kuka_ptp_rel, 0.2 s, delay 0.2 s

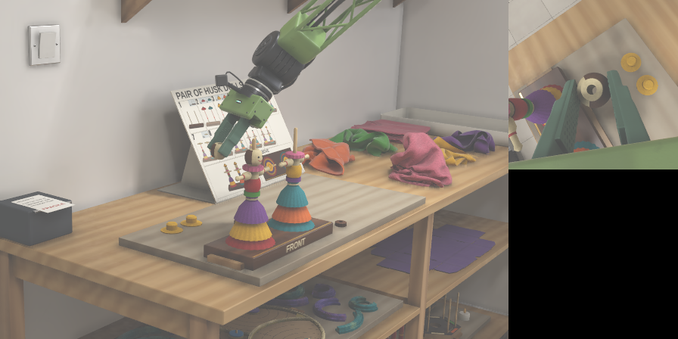R joints 1 64 66 52 48 -107, 1137 121 1000, 22 58 -78, 94 -34 1, 32. Torso joints 816. Camera 95 1469 1389, 56 -80 -24, -81 -58 3

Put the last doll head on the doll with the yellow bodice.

PTP_REL {A1 1.58, A2 -2.47, A3 2.63, A4 -1.82, A5 3.75, A6 -3.45}
GRIP(25.6)
